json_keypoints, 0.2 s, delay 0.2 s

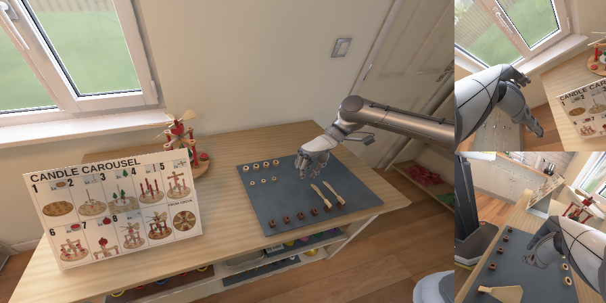R 489 -357 920, -25 7 -97, 5 100 6, 5, tips 16 36 135, 17 66 136, 7 47 80, -11 43 71. L 455 480 1227, 0 -1 -100, -97 -26 0, 104, tips 9 10 133, 25 -112 135, 6 -113 135, -11 -113 131. Base. Camera 137 -14 1386, 74 -12 -66, -16 -99 0
{"right": {"points": [519.0, -365.4, 1035.9, 488.5, -369.7, 919.3, 489.8, -345.2, 920.6], "thumb": [16.1, 35.6, 134.5], "index": [16.6, 65.9, 136.1], "middle": [6.6, 46.9, 80.3], "ring": [-10.6, 43.0, 70.8]}, "left": {"points": [454.8, 481.3, 1347.1, 395.3, 464.4, 1227.1, 514.8, 496.6, 1227.1], "thumb": [8.8, 10.0, 133.1], "index": [24.9, -112.4, 134.8], "middle": [6.5, -112.6, 135.3], "ring": [-11.3, -113.2, 131.3]}, "base": [0.0, 0.0, 0.000]}

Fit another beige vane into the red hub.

{"right": {"points": [472.7, -430.4, 991.9, 442.5, -438.3, 875.4, 440.9, -414.3, 876.7], "thumb": [15.6, 35.4, 134.6], "index": [16.5, 65.5, 136.1], "middle": [6.7, 46.9, 79.9], "ring": [-10.6, 43.5, 70.5]}, "left": {"points": [454.7, 481.1, 1347.2, 395.1, 464.2, 1227.2, 514.6, 496.4, 1227.1]}}
